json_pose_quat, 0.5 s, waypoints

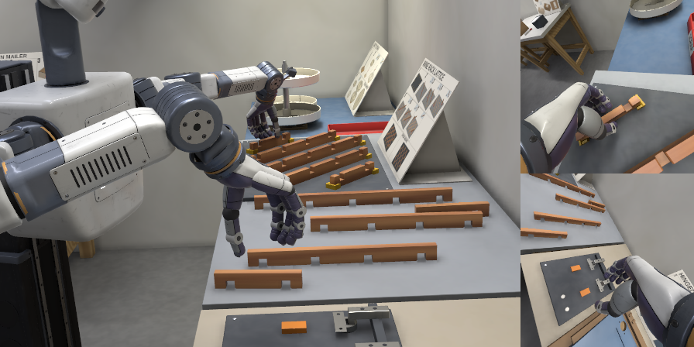R 501 -261 224, 0 0 -100, 57 82 0, 50, tips 15 14 125, 21 79 126, 4 79 125, -12 80 122, -27 82 109. L 132 945 55, 25 13 -96, 81 -56 13, 28, tips 16 -25 125, 21 -68 125, 4 -67 125, -13 -69 122, -27 -71 109. Base. Camera 806 -1104 598, -32 90 -30, 95 31 -6
{"right": {"position": [0.501, -0.261, 0.224], "rotation": [0.000, -0.298, -0.955, -0.002], "gripper": 0.050, "thumb": [0.015, 0.014, 0.125], "index": [0.021, 0.079, 0.126], "middle": [0.004, 0.079, 0.125], "ring": [-0.012, 0.080, 0.122], "little": [-0.027, 0.082, 0.109]}, "left": {"position": [0.132, 0.945, 0.055], "rotation": [0.003, 0.873, 0.467, 0.139], "gripper": 0.028, "thumb": [0.016, -0.025, 0.125], "index": [0.021, -0.068, 0.125], "middle": [0.004, -0.067, 0.125], "ring": [-0.013, -0.069, 0.122], "little": [-0.027, -0.071, 0.109]}, "base": [0.000, 0.000, 0.000]}

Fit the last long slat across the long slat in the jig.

{"right": {"rotation": [0.000, -0.299, -0.954, -0.001], "middle": [0.004, 0.080, 0.125], "ring": [-0.013, 0.081, 0.122]}, "left": {"position": [0.189, 0.862, 0.106], "rotation": [0.016, 0.906, 0.408, 0.116], "gripper": 0.026, "thumb": [0.015, -0.025, 0.125], "little": [-0.027, -0.070, 0.109]}}
